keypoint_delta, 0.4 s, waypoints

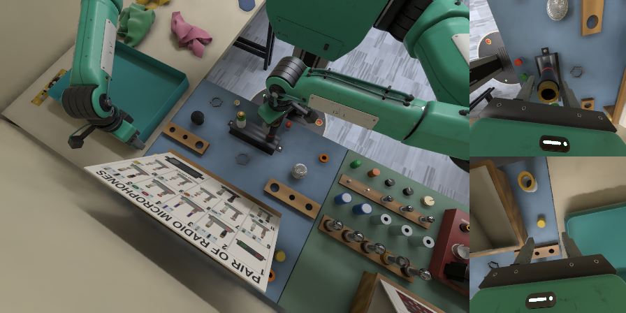R -344 596 267, -1 100 0, -84 -1 54, 58. L 100 595 316, 0 100 -1, -79 0 -62, 53. Base. Camera 745, -4 94 33, 100 4 0

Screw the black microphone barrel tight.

R500500500 L500500500531500524468500475 B500500500
